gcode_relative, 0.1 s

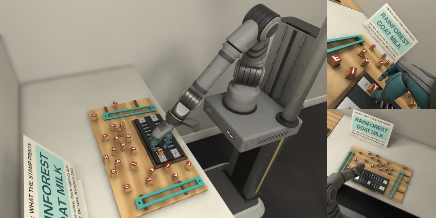R 469 87 67, 1 -1 -100, 100 -1 1, 16, tips 12 19 104, 13 59 105, 6 37 62. Base. Camera 732 646 754, -34 -70 -63, -92 40 5

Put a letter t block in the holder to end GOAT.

G91 G1 X11.7 Y13.1 Z1.5 A0.2 B0.1 C1.2 S16.2
